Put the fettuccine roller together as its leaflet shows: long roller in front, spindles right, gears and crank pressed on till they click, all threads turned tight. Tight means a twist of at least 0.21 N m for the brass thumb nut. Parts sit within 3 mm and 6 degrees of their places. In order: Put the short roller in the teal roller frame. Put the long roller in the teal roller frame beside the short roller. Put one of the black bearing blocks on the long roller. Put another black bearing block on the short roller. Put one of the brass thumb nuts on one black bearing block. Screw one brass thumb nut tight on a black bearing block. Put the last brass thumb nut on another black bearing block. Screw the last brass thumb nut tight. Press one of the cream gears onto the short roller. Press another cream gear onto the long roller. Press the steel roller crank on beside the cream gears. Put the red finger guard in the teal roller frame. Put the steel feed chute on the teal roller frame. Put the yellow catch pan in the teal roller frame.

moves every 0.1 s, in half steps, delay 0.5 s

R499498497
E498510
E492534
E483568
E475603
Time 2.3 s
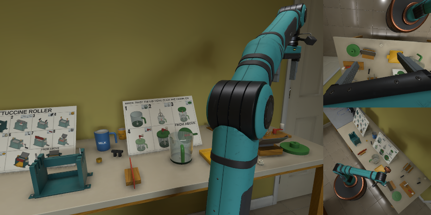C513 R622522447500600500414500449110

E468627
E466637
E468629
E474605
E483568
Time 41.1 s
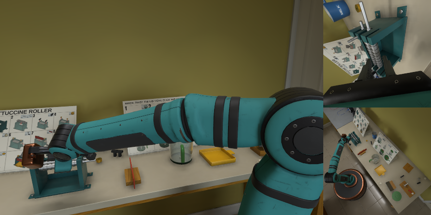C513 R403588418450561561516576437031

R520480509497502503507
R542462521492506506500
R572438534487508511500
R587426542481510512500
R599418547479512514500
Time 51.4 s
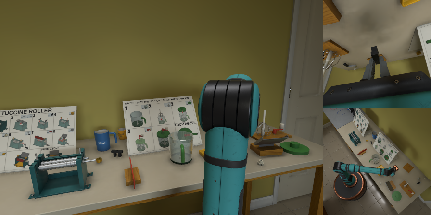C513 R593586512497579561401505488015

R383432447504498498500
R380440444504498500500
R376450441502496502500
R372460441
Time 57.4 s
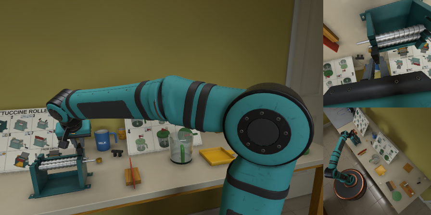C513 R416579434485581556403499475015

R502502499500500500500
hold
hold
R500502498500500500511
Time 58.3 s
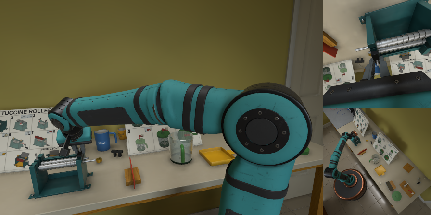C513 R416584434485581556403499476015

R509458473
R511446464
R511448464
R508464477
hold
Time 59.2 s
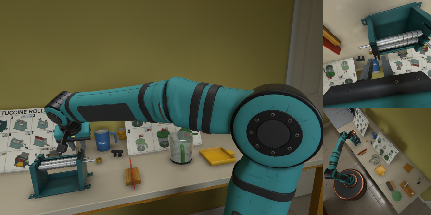C513 R417578429485581556403499476026

R515498531503482503500
R524498552505470505500
R528496567507462506500
R531496576506458506500
R536496582509456506500
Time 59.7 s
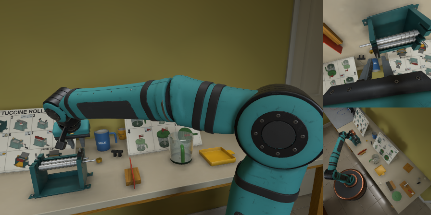C513 R417575428485581556403499476026

R538496583509456500500
R541496585511456497500
R541496587513456492500
R542500587514458488500
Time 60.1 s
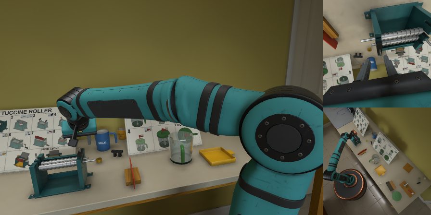C513 R420576434475580555407497462038

R544506587513458485500
R542518586511458486500
R541530584506456489500
R538546580501456492500
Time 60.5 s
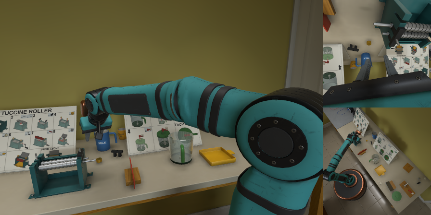C513 R426575448461577550420499440038

R536560572494456495500
R535568565489456497500
R530568557486460498500
R526562550487464499500
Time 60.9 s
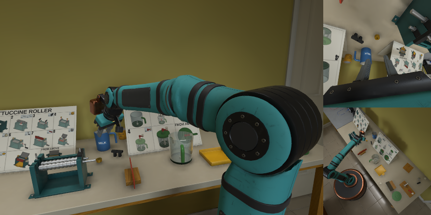C513 R433577465454577544440509420038

R521552539489470500500
R518540530492476501500
R514528521494484500500
R509518514496490499500
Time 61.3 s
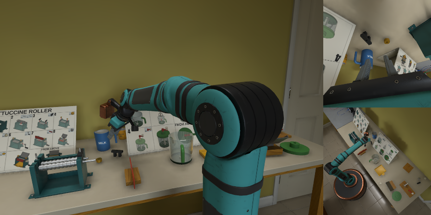C513 R439586476448580531460509409038

hold
hold
R502498498500498500500
hold
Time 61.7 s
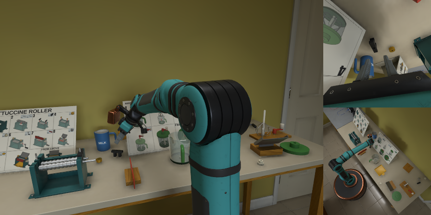C513 R443596484444581514479502402038

hold
hold
hold
hold
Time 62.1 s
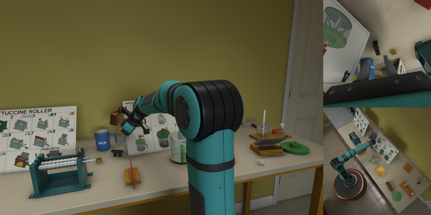C513 R444598486444582511482500402038

R500498498
hold
R498498498
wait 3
R491514497500502500500
R484530499
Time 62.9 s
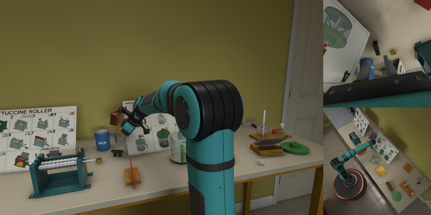C513 R444598486443582510483500402038

R478542500
R478542500500502500500
R480536500
R482532499
R486526501
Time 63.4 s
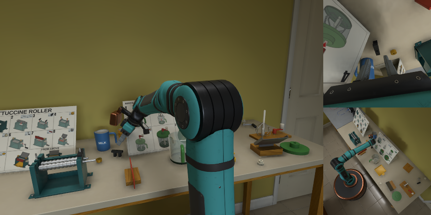C513 R443599486443582510482500402038

R490520500
hold
hold
hold
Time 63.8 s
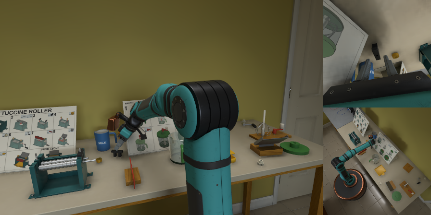C513 R439606486444582511481500402038

R500498498500500500462
hold
hold
hold
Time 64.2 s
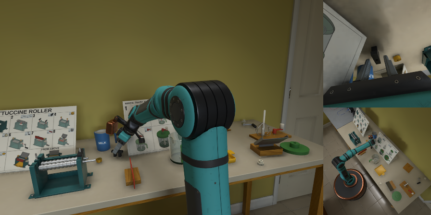C513 R437610486444582511481500402038

hold
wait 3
R502494500
R502482500
R502466500
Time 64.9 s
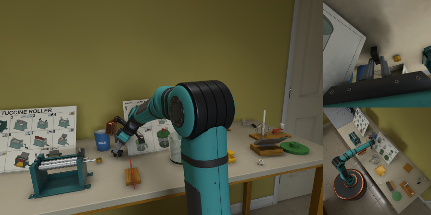C513 R437610486444582511481500402015

R500456498
R499456496
R499470496
hold
hold
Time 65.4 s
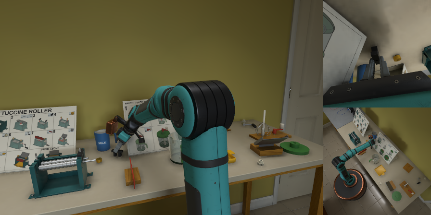C513 R437609486444582511481500402015

hold
R491476487500506498500
R479452477500512498500
R464420460499520496500
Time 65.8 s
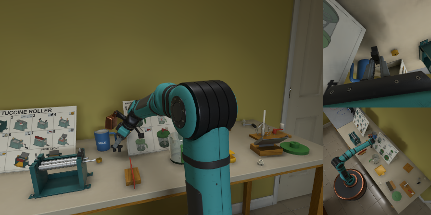C513 R437603486444582511481500402015

R454402451497524495500
R447392445497528495500
R445390441498528494500
R440396436499532496500
R435404431499534496500
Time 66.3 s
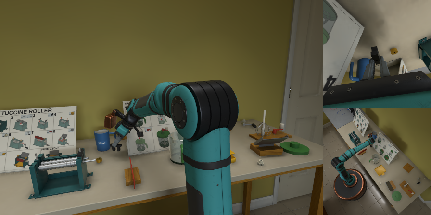C513 R436600485445582512479500402015

R428416425499540498500
R421432419502542499500
R418450413503546501500
R414466411504546502500
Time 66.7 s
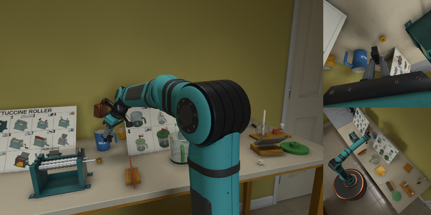C513 R428584477450584519464499407015

R414480410504546502500
R414490411504546502500
R415494410506546503500
R417498409505548504500
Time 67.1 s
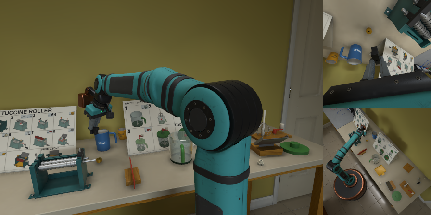C513 R416569465457586528445500417015

R419498411505546504500
R423498414505544503500
R431498422503540502500
R439502433504534502500
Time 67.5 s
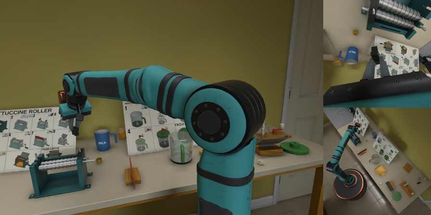C513 R402565450466585541425502434015

R454516449502528501500
R468532463502520501500
R484548478
R494554490
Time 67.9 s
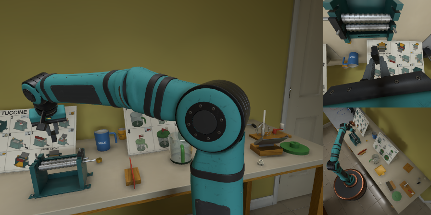C513 R388565436477583551410502457015

R501548496
R502534499
R502518499
hold
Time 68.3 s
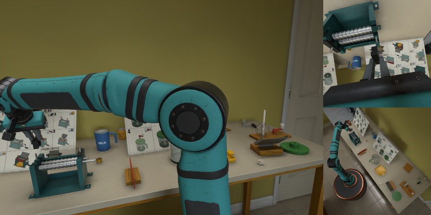C513 R379567426486581556404502473015

hold
hold
hold
hold
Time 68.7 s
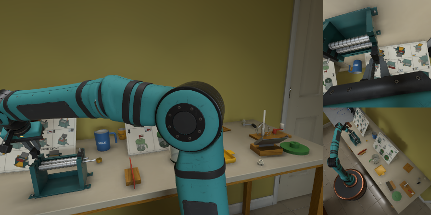C513 R378576425487581557403502475015

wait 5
R506496501
hold
hold
hold
hold
R503508497
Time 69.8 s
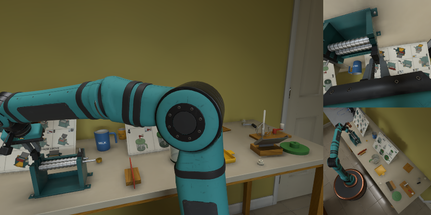C513 R378577425487581557403502475015

R505518497500502502500
R505528497
R504532499
R504532501
R504526499
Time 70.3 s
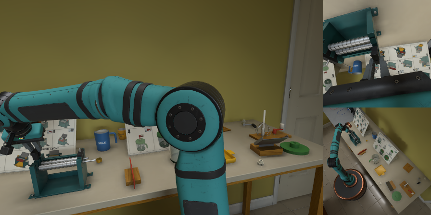C513 R378577425487581557403502475015

hold
hold
hold
R504500501500500500511
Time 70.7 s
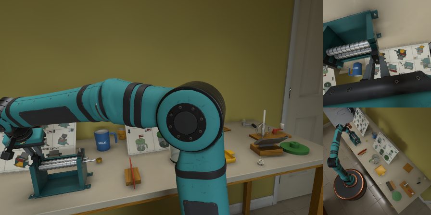C513 R378582425487581556403501476015

hold
hold
R502496499
R503492497
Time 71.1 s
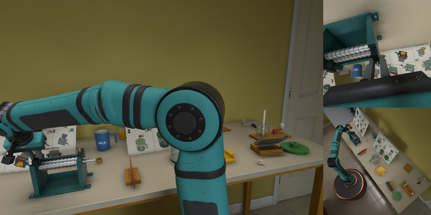C513 R378584424487582556403501476015

R506476485
R509458473
R511446464
R511446466
R508462475
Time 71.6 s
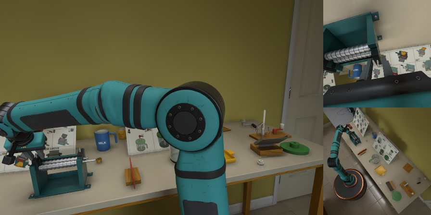C513 R378585425487582556403501476026

hold
hold
hold
R515500516497492495518
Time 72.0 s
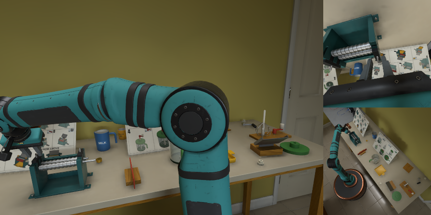C513 R379579420487581557403501476026

R528506536492486490500
R546510561488476482500
R557514578485470479500
R564512588482466477500
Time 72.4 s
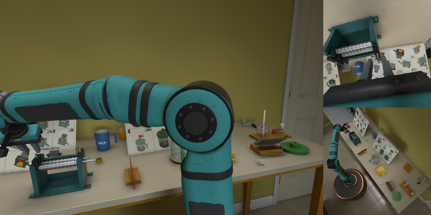C513 R380576418487582556403501476026

R570512592481464478500
R573508597481464479500
R575504601481462479500
R575500602481462482500
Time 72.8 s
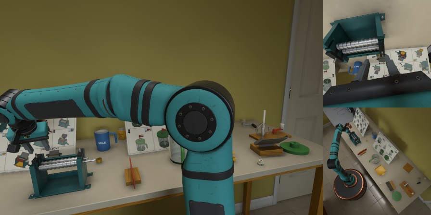C513 R385577426488586550407507465044

R576498603481462482500
R577498604481462483500
R576502602480462483500
R571508594481462485500
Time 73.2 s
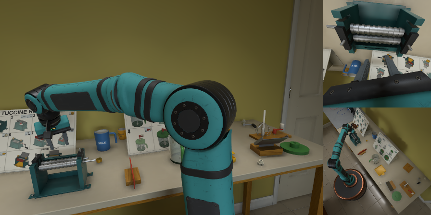C513 R395579440490591539416513448044

R564518582481462485500
R550538562482462487500
R536558543481464487500
R521574522482466490500
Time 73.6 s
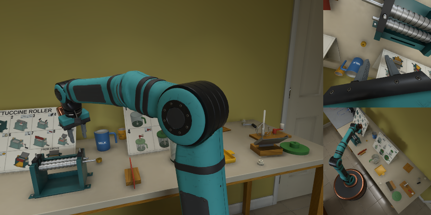C513 R407580458492596526431514429044

R513580507484468491500
R506574499486472494500
R505562496489478494500
R503546497492484496500
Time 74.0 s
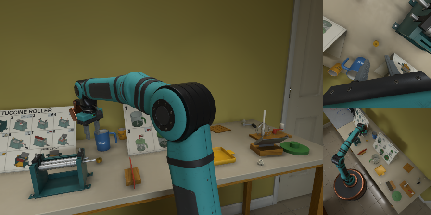C513 R418585472496599512452509413044

R503530497493490498500
R501514497
hold
R502500499500500500500
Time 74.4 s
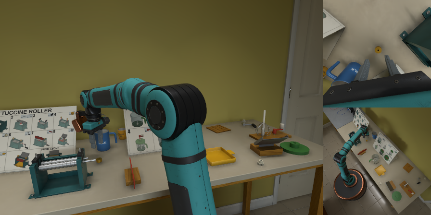C513 R419597473499600504467503406044

hold
hold
hold
hold
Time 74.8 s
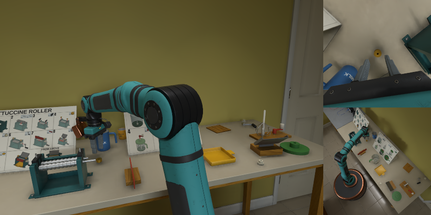C513 R419602473500600500472500404044

R501516496
R503534495
R503548495
R503548497
R503544497
R501538498
R501530498
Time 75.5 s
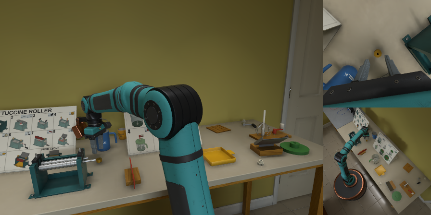C513 R419604472500600500472500404044

R501522498
hold
R502504499
hold
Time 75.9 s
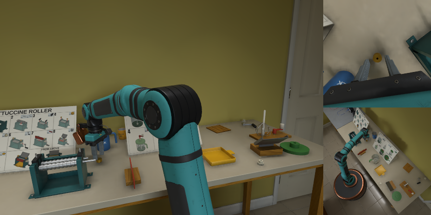C513 R419611472500600500472500404044

R502498499500500500460
R501498498500500500460
R501498498500500500463
hold
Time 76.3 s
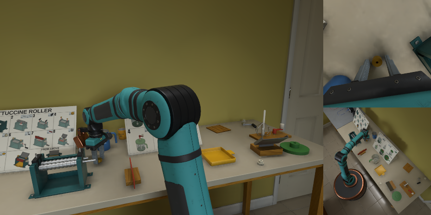C513 R419616472500600500472500404044

R502494499
R502482499
R502466499
R502456499
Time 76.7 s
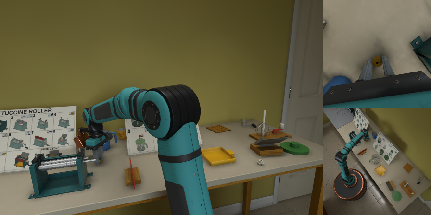C513 R420616472500600500472500404027

R502454499
R502468499
R501482498
hold
hold
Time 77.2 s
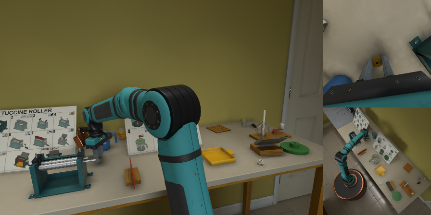C513 R420613472500600500472500404027

hold
R502478493500492500500
R500460485500480500500
R500434477500468500500
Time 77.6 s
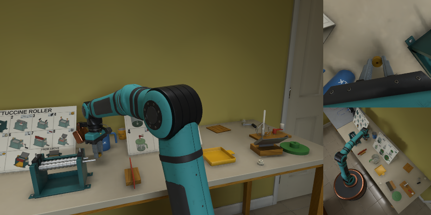C513 R420609472500600500472500404027

R499420471500460500500
R500412469500456500500
R500408468500452500500
R500412468500452500500
R498414468500452500500
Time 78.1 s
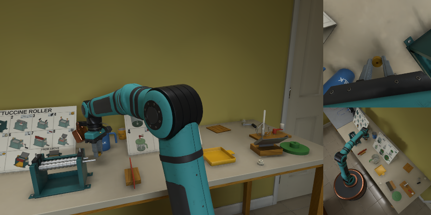C513 R419606471500600500476500403027

R498422468500452500500
R499430467498452500500
R499440467498452500500
R500448466500454500500
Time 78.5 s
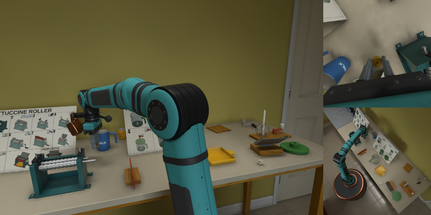C513 R419593466500600500500500400027

R500460466500454500500
R500468467500452500500
R499478468499452502500
R499486468499452502500
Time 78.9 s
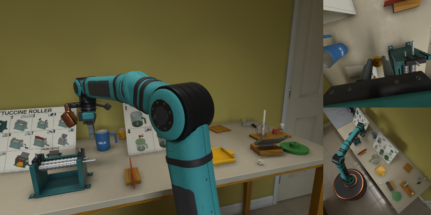C513 R419580461500600500528500404027

R499492467500452500500
R499496467500452500500
R498500467500452500500
R498502467500454500500
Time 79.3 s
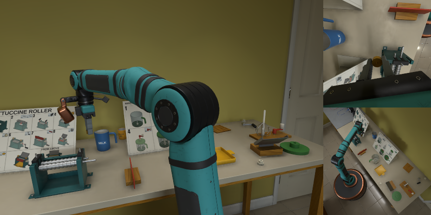C513 R418573456500600500553500415027

R500504467500454500500
R500502467500452500500
R500504468498452501500
R500506467498452501500
